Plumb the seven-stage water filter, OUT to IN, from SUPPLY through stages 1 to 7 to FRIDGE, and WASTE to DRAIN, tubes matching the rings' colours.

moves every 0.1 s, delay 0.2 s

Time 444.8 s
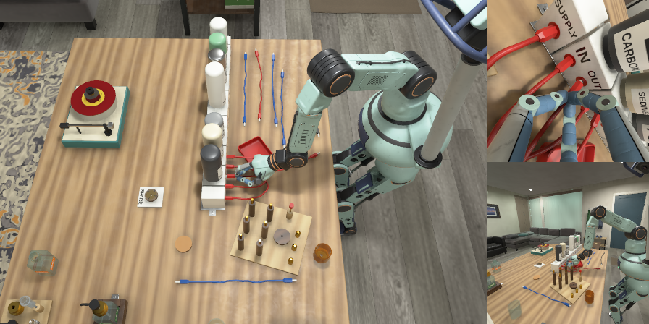C560 R496854440423563500468461586000t500493645i504504643m492507646e559729454

R489499500
R487500500i488492492m516489488
R486500500i483489487
R484500500i483488485m516489487
R485501500i487491490m517490487
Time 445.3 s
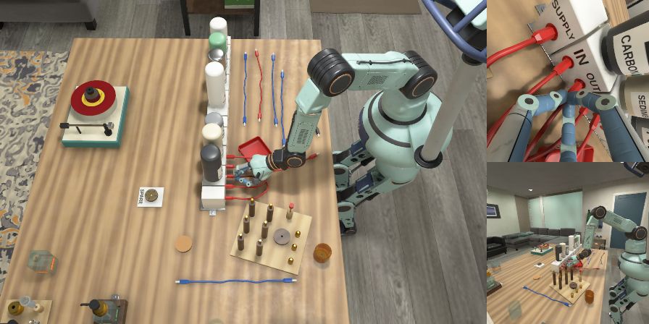C560 R494853440423564500467461586000t500493645i503502642m491506645e559729455

R486500500i494496496m521490485
R484500499i497497498m522492485
R482500499
R498502500500500500500
hold
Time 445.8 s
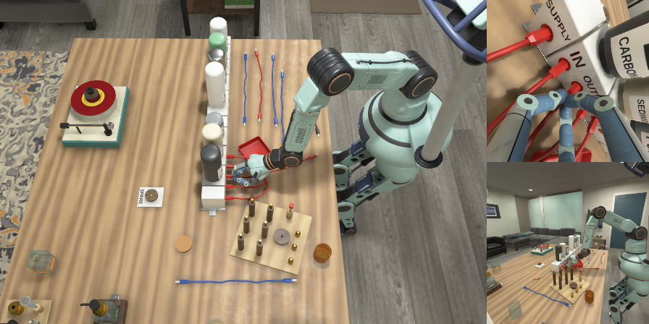C560 R492853440423564500467461586000t500491645i499502640m489503644e559729456

hold
Ri498496499
hold
R496501500
R499500500
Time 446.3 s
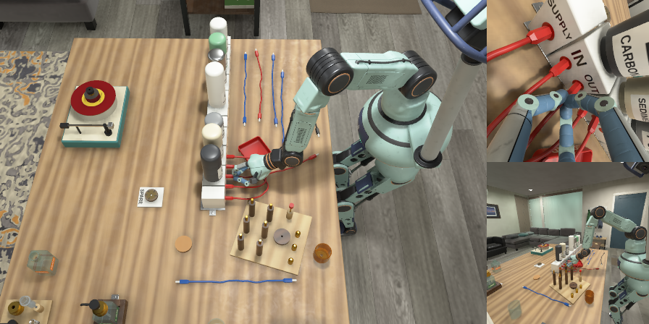C560 R493854441424564500467461586000t500492645i500502640m489503644e559729455

R501500499
R502501499
R502501500
R502501500
hold
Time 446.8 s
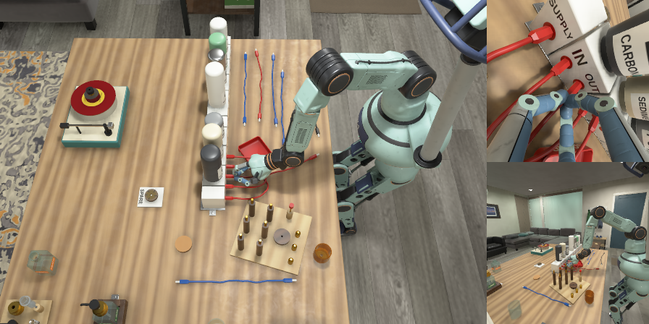C560 R494853440423564500467461586000t500493645i500503640m489503644e559729455

hold
hold
R500500500t500505496i507501504m514495493
Rt500478501i527512507m486511503
R500500500t500467500i539518506m476517502
R500499499t500463499i537518504m473519502
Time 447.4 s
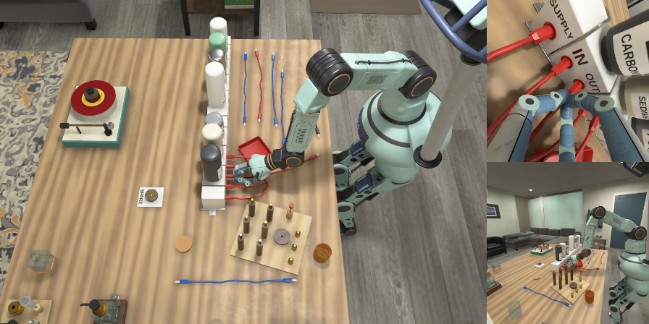C560 R494854441423564500467461586000t500493645i500503640m489504644e559729455

R499498499t500484500i515508501m481512501
R501497500i500501500m487508500
R503492501500502500500i494498500m490505500
R505485501500505499500t500500501i495498500
R507476500500510499500t500500501m494504501
